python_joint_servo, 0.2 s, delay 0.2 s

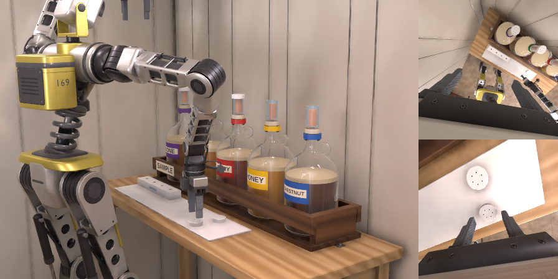R joints 59 84 -120 119 45 -43 86, 197 -369 51, 0 0 -100, -48 -88 0, 58. L joints 150 12 -127 57 -32 110 -145, 427 123 671, 0 0 -100, 0 -100 0, 110. Torso joints 461. Base. Camera -1051 -1481 589, 75 63 -18, 64 -77 -1
right.servo_j([1.022, 1.465, -2.098, 2.085, 0.780, -0.744, 1.501])
right.gripper.move(0.058)
left.servo_j([2.625, 0.204, -2.209, 0.989, -0.565, 1.923, -2.523])
left.gripper.move(0.110)
torso.move(0.461)
base.move(0.000, 0.000, 0.000)

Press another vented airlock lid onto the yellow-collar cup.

right.servo_j([0.962, 1.380, -2.106, 1.993, 0.730, -0.682, 1.570])
left.servo_j([2.626, 0.205, -2.209, 0.990, -0.564, 1.923, -2.523])
